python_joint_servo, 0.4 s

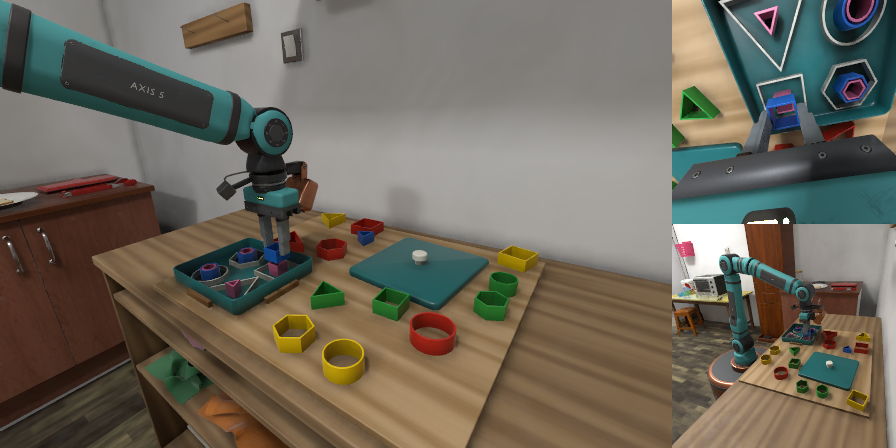R joints 2 0 111 0 69 -9, 639 -17 77, 0 0 -100, -12 99 0, 36. Base. Camera 304 -543 340, 65 68 -34, 71 -70 -5
arm.servo_j([0.030, 0.002, 1.930, 0.003, 1.205, -0.150])
arm.gripper.move(0.036)
base.move(0.000, 0.000, 0.000)

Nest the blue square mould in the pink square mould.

arm.servo_j([0.028, 0.010, 1.954, 0.003, 1.175, -0.140])
arm.gripper.move(0.032)
